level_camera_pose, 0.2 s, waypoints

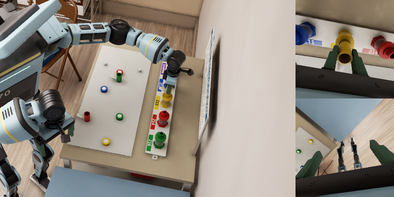R -190 1108 710, 0 100 0, -68 0 -73, 110. L 266 1401 1256, -1 100 0, -20 0 -98, 29. Base. Camera 1534, 9 76 64, 99 -11 0
R453777428500600500432500427110 L567850564499600500480500402029 B500500500

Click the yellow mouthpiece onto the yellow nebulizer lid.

L567851564499600500480500402018
